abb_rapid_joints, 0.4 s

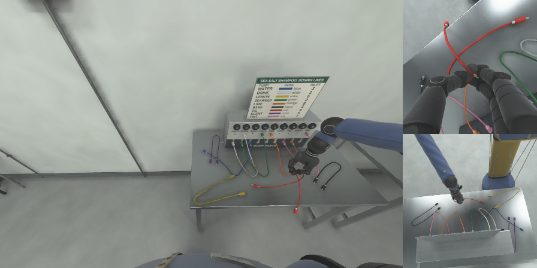R joints 99 76 -123 108 -67 -6 68, 579 -596 1000, 0 -1 -100, 61 79 -1, 0, tips 0 -3 174, 15 3 178, -15 4 177. Torso joints 924. Base. Camera 138 -12 1745, 73 -1 -68, -1 -100 -1
MoveAbsJ [99.2,76.3,-122.9,108.4,-66.9,-5.9,68.2], vmax, fine, tool0;
g_MoveTo 0.0;
Set_thumb [0.0,-3.4,174.0];
Set_index [15.2,3.3,177.6];
Set_middle [-15.2,4.3,176.6];
Set_torso [924.0];
Set_base [0.0,0.0,0.0];

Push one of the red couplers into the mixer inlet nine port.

MoveAbsJ [95.5,78.1,-123.6,103.8,-62.5,-6.2,61.9], vmax, fine, tool0;
Set_thumb [0.0,17.6,161.7];
Set_index [15.2,-16.4,167.3];
Set_middle [-15.2,-13.7,167.7];
